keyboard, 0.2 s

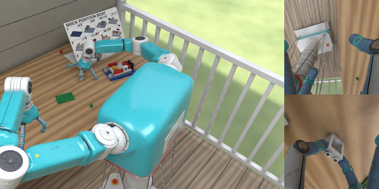R -265 1096 1315, -25 97 5, -17 1 -98, 29, tips 0 -19 124, 94 0 110, 0 23 124, -96 0 109. L -337 833 652, 0 100 0, -100 0 1, 73, tips 0 43 123, 94 0 111, 0 -43 123, -93 0 111. Base. Camera 1134, 7 68 73, 99 -10 0

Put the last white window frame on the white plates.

R> w1 x16 thumb 0 5 -3 index -4 0 3 middle 0 -8 -4 ring 3 0 3 L> x1
